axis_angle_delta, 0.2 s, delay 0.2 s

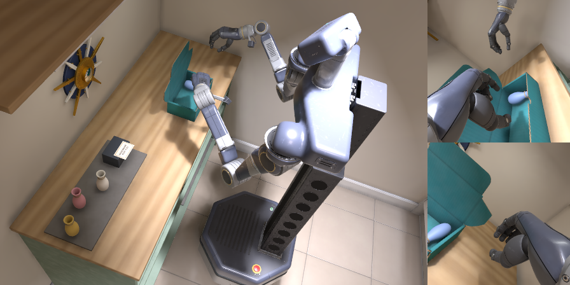R 473 -473 177, 41 9 -91, 89 18 42, 24, tips 15 27 124, 21 66 125, 4 66 126, -12 67 122, -28 69 109. L 460 -220 142, 29 -41 -87, -20 86 -47, 36, tips 15 -12 124, 15 -81 125, 7 -44 74, -10 -41 63, -21 -39 59. Base. Camera 192 903 1234, 8 -62 -78, -94 -31 14

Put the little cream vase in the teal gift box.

right position: 0.0 0.0 0.0; rotation: -0.95 0.08 -0.30 0.1; gripper: 2.4; thumb: 0.0 0.0 0.0; index: 0.0 0.0 0.0; middle: 0.0 0.0 0.0; ring: 0.0 0.0 0.0; little: 0.0 0.0 0.0
left position: -0.6 10.1 1.4; rotation: -0.65 0.40 0.65 16.1; gripper: 3.6; thumb: 0.0 0.0 0.0; index: 0.0 0.0 0.0; middle: 0.0 0.0 0.0; ring: 0.0 0.1 0.2; little: 0.0 0.0 0.0
base: 0.0 0.0 0.0
